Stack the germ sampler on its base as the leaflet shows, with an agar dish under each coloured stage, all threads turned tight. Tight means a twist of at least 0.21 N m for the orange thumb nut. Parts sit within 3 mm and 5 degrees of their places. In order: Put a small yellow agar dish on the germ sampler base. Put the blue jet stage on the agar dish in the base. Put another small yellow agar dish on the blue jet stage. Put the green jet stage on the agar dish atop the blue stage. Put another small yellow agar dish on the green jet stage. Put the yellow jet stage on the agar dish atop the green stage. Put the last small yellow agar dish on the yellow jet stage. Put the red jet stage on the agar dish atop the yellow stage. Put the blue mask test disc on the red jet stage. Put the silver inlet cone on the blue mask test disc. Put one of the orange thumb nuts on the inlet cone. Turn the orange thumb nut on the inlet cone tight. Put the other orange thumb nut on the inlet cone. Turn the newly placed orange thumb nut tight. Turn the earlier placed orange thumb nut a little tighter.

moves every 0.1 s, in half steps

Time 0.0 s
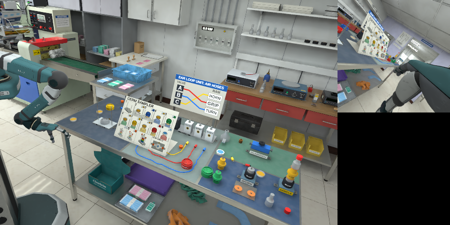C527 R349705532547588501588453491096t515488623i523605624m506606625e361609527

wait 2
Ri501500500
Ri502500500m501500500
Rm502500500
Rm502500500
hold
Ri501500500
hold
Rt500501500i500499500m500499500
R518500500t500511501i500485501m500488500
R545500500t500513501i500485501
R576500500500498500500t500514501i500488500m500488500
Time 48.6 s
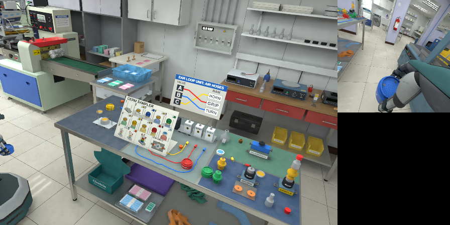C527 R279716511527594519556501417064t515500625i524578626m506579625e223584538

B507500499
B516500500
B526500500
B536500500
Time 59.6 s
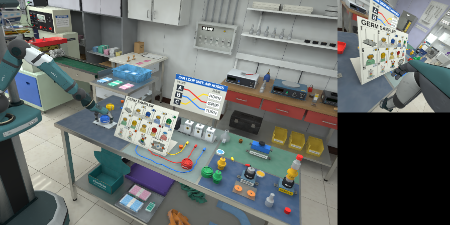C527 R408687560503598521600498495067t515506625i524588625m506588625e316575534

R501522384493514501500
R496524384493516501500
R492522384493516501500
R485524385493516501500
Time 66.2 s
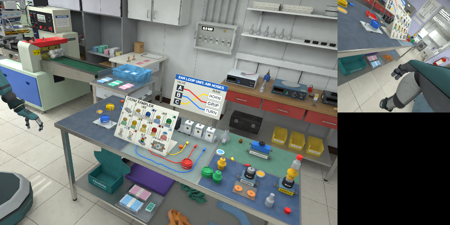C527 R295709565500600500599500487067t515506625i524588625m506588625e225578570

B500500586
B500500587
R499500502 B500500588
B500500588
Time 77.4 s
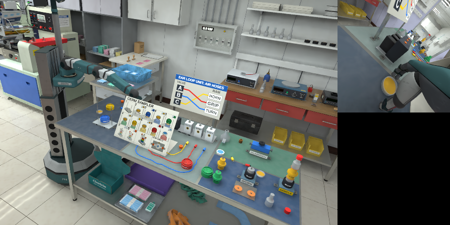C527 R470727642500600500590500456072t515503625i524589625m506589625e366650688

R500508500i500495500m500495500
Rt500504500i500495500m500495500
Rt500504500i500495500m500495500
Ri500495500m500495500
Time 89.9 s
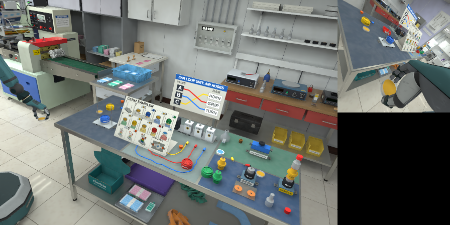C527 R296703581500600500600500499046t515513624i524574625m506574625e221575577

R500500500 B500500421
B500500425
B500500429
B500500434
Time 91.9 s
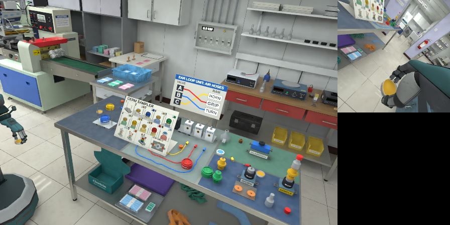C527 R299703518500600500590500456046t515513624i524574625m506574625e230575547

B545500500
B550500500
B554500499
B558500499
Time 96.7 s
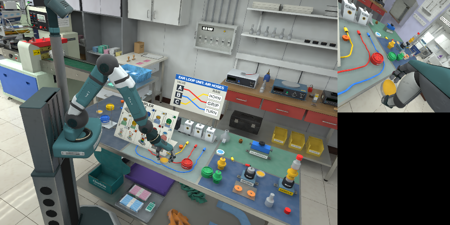C527 R508703499500600500600500494046t515513624i524574625m506574625e433575500

R501500498
hold
hold
R498480517500496500500
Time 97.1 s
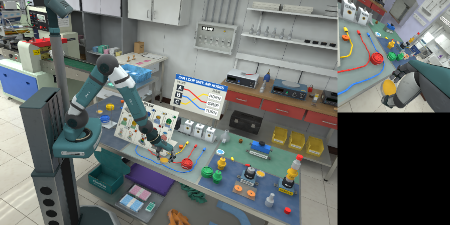C527 R508703499500600500600500494046t515513624i524574625m506574625e433575500

R494462538500490500500
R488452568500484500500
R483454590500478500500
R478456601500476500500
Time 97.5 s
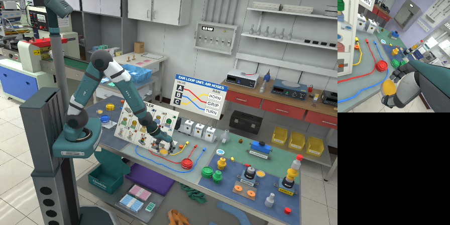C527 R506694511500600500600500504046t515513624i524574625m506574625e425571504

R474456604500474500500
R468454603502474501500
R463454604502474501500
R459454603502474501500
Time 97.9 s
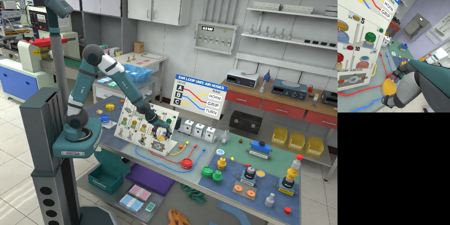C527 R500685530500600499597500522046t515513624i524574625m506574625e415567508

R454454600502474501500
R448454597502474501500
R443454594502474501500
R439454593502474501500
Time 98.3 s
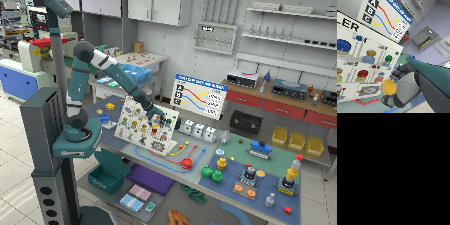C527 R490675549501600500592500540046t515513624i524574625m506574625e404565508

R436454591501472503500
R431454586501472503500
R426454584502472501500
R421456581502472501500
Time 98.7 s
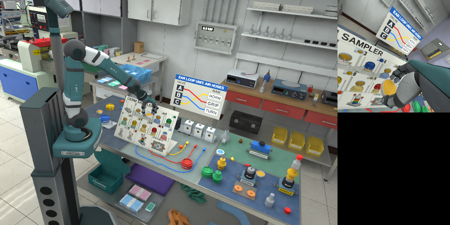C527 R477666566500600499582500557046t515513624i524574625m506574625e395564505

R419460580502472501500
R422468584502472501500
R422476588501470503500
R422484593501470503500
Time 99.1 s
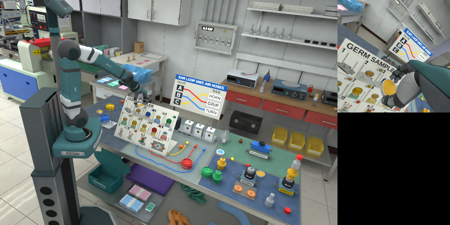C527 R462659581501600500569500572046t515513624i524574625m506574625e391563503

R421492594502470501500
R417498592502470501500
R414500586502470501500
R409500582502472501500
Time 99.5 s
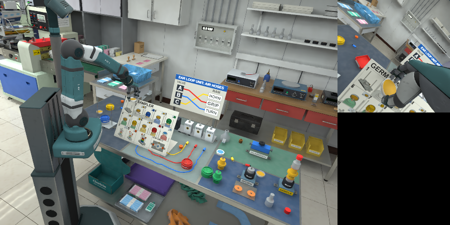C527 R447658599501600500552500585046t515513624i524574625m506574625e393564506

R405500577501472503500
R401500571501472503500
R398500567502472501500
R395502561502472501500
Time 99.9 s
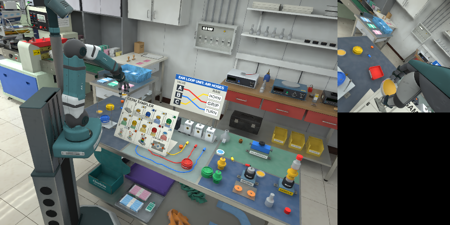C527 R428658613500600500535500594046t515513624i524574625m506574625e394564511

R391502555502472501500
R388504548502474501500
R387508541501474503500
R394526536499476502500
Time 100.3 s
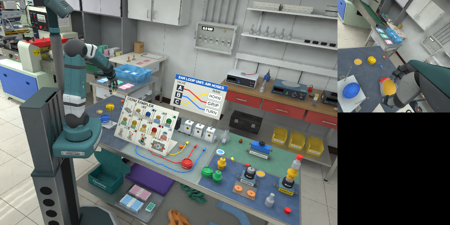C527 R407659622500600500516500599046t515513624i524574625m506574625e393565517

R407548529500480500500
R431570521502486501500
R453582512502490501500
R475590505
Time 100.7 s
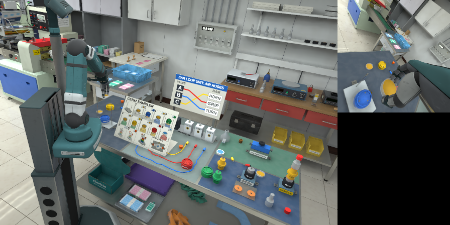C527 R393671627500600500505500600046t515513624i524574625m506574625e392567527

R489594504
R496594500
R498594499
R498592499
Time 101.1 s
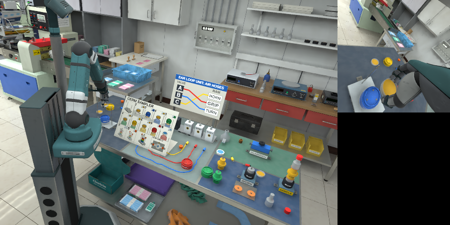C527 R392691627500600500504500600046t515514624i524574625m506574625e392572540

R498590499
R500578500
R501562498
R501536498
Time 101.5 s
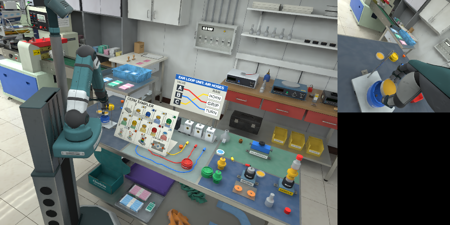C527 R392707627500600500504500600046t515513624i524574625m506574625e393579552

hold
hold
hold
hold
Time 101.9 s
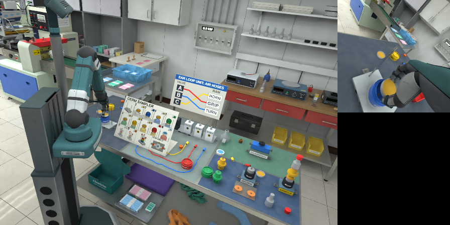C527 R392709627500600500504500600046t515513624i524574625m506574625e393580553

R496508498
R494516495
R496518495
R498514499500500500500
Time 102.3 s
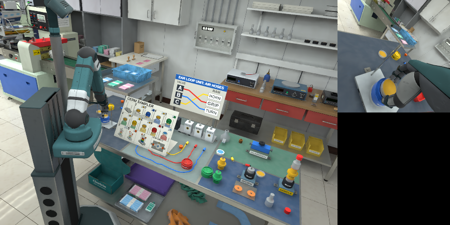C527 R391712627500600500504500600046t515513624i524574625m506574625e392582555

R500508500
hold
Rt502514499
hold
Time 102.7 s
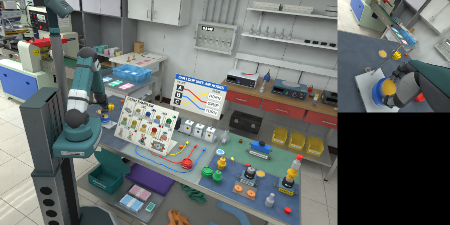C527 R391712627500600500504500600046t516513624i524574625m506574625e392582556

Rt501511499i499494499m500495499
Rt500504500i500498500m500498500
Rt499499500i500501500m500501500
Rt499497500i500503500m500503500
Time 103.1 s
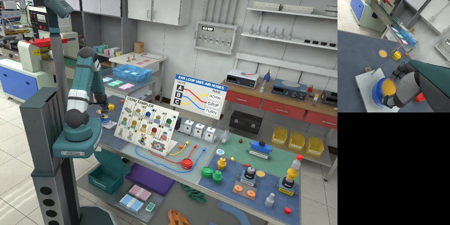C527 R391713627500600500504500600049t515512625i524575626m506576625e392582556

Rt500495500i500505500m500505500
Rt500490500i500514500m500513500
Rt500495500i500511500m500510500
hold
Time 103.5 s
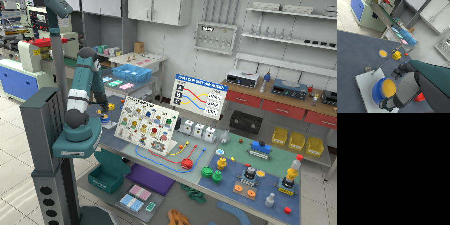C527 R391713627500600500504500600068t515505625i524587626m506587625e392582556

hold
Rt500501500
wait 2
R500468500t500491500i500509500m500510500
R500436500
R498406499
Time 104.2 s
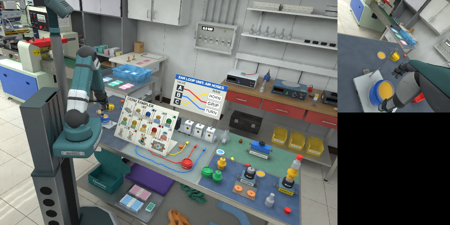C527 R391706627500600500504500600082t515499625i524595626m506595626e392579551

R498392499
R500384500
R500384500
R500384500
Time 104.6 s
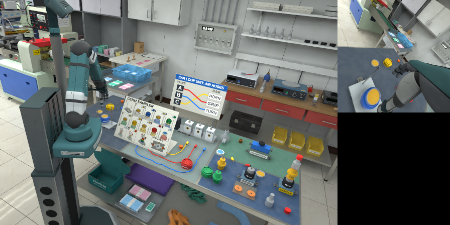C527 R391683627500600500504500600086t515496625i524597626m506597625e392570534

R500384500
R502384501
R505386498
R523392498498504499500
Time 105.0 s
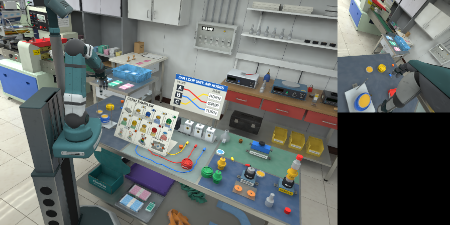C527 R392659627500600500504500600086t515496625i524597626m506597625e391565520

R546402499498508499500
R576430500499514497500
R599458499500516496500
R613482494500518496500
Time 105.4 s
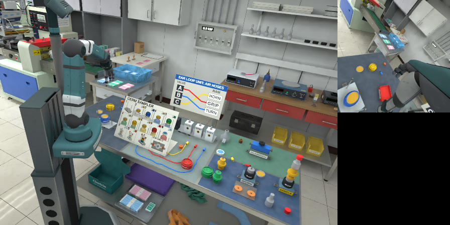C527 R405644626502600500513500599086t515496625i524597626m506597625e392564514

R616494487500520496500
R620500480500520496500
R621502474501520494500
R620502467501520494500
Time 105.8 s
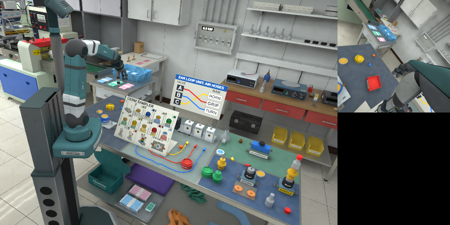C527 R428643623504600499527499596086t515496625i524597626m506597625e395564515

R618502461498520495500
R617502456498520495500
R616502453498520495500
R612502447499520493500
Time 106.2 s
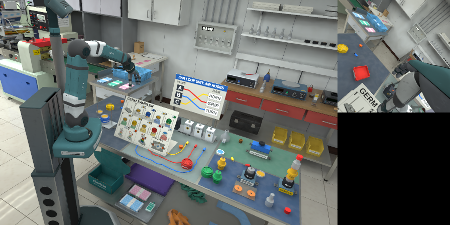C527 R451643616507600498540499592086t515496625i524597626m506597625e397565515

R609502441498518495500
R605502434498520495500
R604502432498520495500
R601502426496520494500
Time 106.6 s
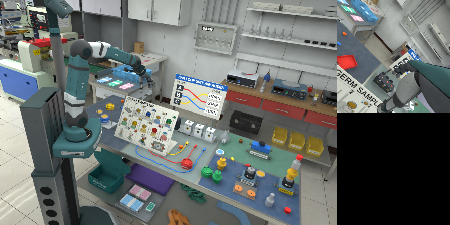C527 R471643604510599496553498585086t515496625i524597626m506597625e400565514

R596502421496518494500
R592504417496518494500
R589508413496520495500
R586516411496520495500
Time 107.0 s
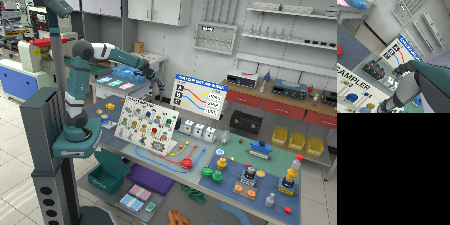C527 R490643588512599492564499577086t515496625i524597626m506597625e403565513

R585524413496518495500
R582534414496518494500
R580544417496516495500
R578552421496514495500
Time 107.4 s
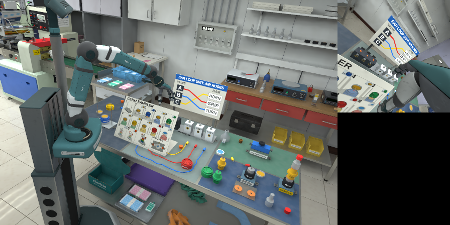C527 R506649571513598488573499569086t515496625i524597626m506597625e409566513

R579558424496514495500
R577562424496514495500
R577562424496514495500
R577562424496512495500
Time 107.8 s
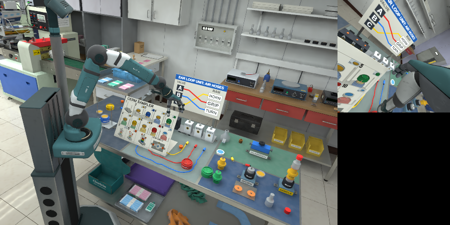C527 R521661557514598484579499561086t515496625i524597626m506597625e420570515

R574562425496512495500
R574562425496510495500
R574560425496510495500
R576560426495510497500
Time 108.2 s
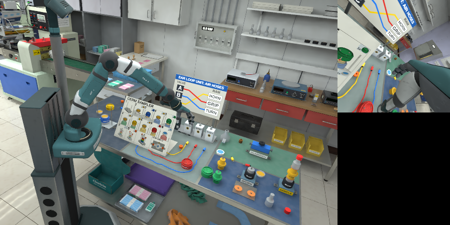C527 R536673542515597480584499555086t515496625i524597626m506597625e434576514

R576562426495510497500
R573562427495508497500
R573562427496508495500
R573560427496508495500
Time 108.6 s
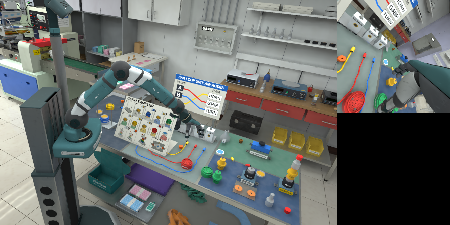C527 R552685528514596476587500549086t515496625i524597626m506597625e448586511

R573562427496508495500
R572562429495506497500
R571564431495506497500
R563572438495504497500
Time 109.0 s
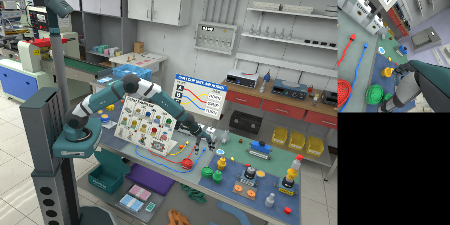C527 R567697513514595472589500545086t515496625i524597626m506597625e460600507

R550582449
R531580471497502496500
R511568488
R501540498
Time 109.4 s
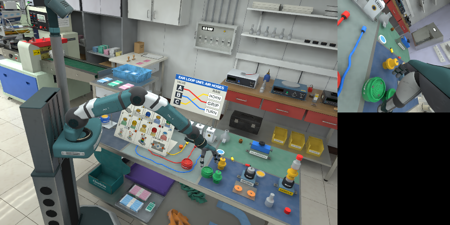C527 R574712506514594470590500543086t515496625i524597626m506597625e468613504

R497516501
hold
hold
R502516501
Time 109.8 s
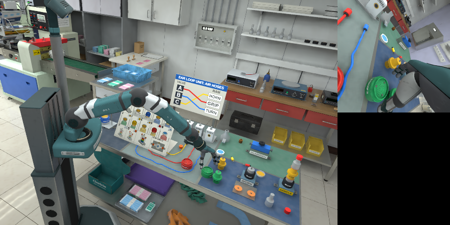C527 R573714506515594470590500543086t515496625i524597626m506597625e468614504

R501534503
R501544503
R501542503t500504500i500496500m500495500
R499540502
